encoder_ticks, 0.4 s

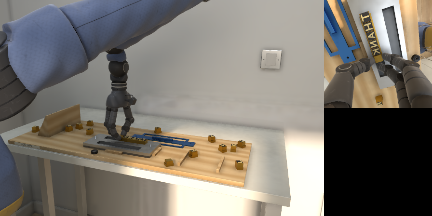R joints 118 27 -122 117 -64 16 10, 657 -102 56, -5 -2 -100, -97 25 5, 10, tips 0 -19 176, 15 19 178, -15 7 177. Torso joints 627. Base. Camera -232 -723 447, 87 42 -26, 44 -90 1
3386,2357,663,3378,1316,2234,2167,10,0,-19,176,15,19,178,-15,7,177,627,0,0,2048

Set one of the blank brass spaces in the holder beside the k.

3398,2361,659,3379,1318,2245,2170,20,0,-25,176,15,24,178,-15,13,177,627,0,0,2048
